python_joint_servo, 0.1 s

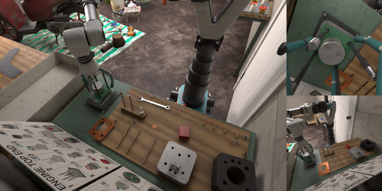R joints 67 86 -73 119 84 -83 -46, 445 -475 70, 0 1 -100, 18 98 1, 115, tips 0 -63 199, 56 31 199, -56 32 200. Torso joints 317. Base. Camera 846 -64 662, -57 -25 -78, -32 94 -7
arm.servo_j([1.178, 1.501, -1.266, 2.084, 1.468, -1.454, -0.805])
arm.gripper.move(0.115)
arm.move_thumb(0.000, -0.063, 0.199)
arm.move_index(0.056, 0.031, 0.199)
arm.move_middle(-0.056, 0.032, 0.200)
torso.move(0.317)
base.move(0.000, 0.000, 0.000)

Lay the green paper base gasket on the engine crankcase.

arm.servo_j([1.174, 1.501, -1.269, 2.086, 1.464, -1.448, -0.803])
arm.gripper.move(0.100)
arm.move_index(0.054, 0.031, 0.200)
arm.move_middle(-0.052, 0.031, 0.200)
